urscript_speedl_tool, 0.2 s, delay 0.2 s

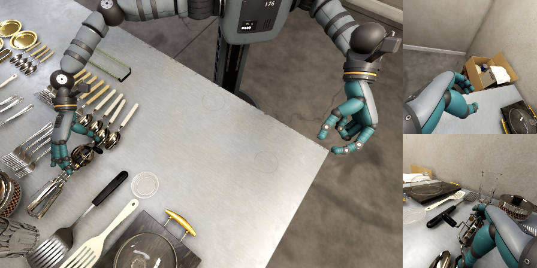R -340 702 292, 40 83 -39, -38 -24 -89, 96, tips 7 -17 120, 23 120 117, 2 107 125, -13 103 122, -34 117 92. L 286 479 231, -67 53 -52, -72 -29 64, 28, tips 15 -25 125, 24 -68 125, 6 -68 125, -10 -40 66, -22 -40 59. Camera 1525, 1 89 46, 100 -2 0

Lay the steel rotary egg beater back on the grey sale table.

speedl(in_tool([-0.008, -0.001, 0.014, 0.00, 0.00, 0.00]), a=5) # right
rq_move(0) # right
set_thumb([0.000, 0.000, 0.000]) # right
set_index([0.000, 0.000, 0.000]) # right
set_middle([0.000, 0.000, 0.000]) # right
set_ring([0.000, 0.000, 0.000]) # right
set_little([0.000, 0.000, 0.000]) # right
speedl(in_tool([0.000, 0.000, 0.000, 0.00, 0.00, 0.00]), a=5) # left
rq_move(180) # left
set_thumb([0.000, 0.000, 0.000]) # left
set_index([0.000, 0.000, 0.000]) # left
set_middle([0.000, 0.000, 0.000]) # left
set_ring([0.000, 0.000, 0.000]) # left
set_little([0.000, 0.000, 0.000]) # left
